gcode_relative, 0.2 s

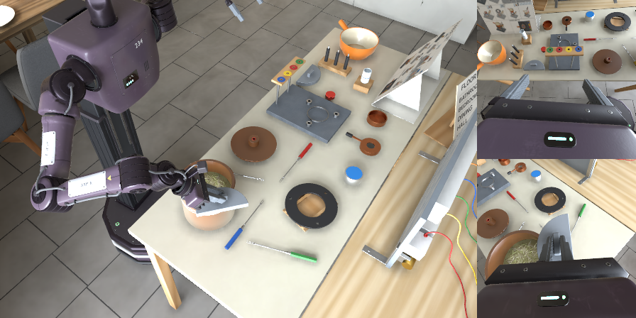R 571 -194 1037, 51 49 -71, 70 -72 1, 14. L 264 523 1169, 68 2 -73, -14 -98 -15, 110. Base. Camera 931 -695 1987, -32 53 -78, 86 51 0

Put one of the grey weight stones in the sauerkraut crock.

T1 G91 G1 X-25.3 Y13.6 Z3.2 A0.1 B0.2 C8.2 S0.0
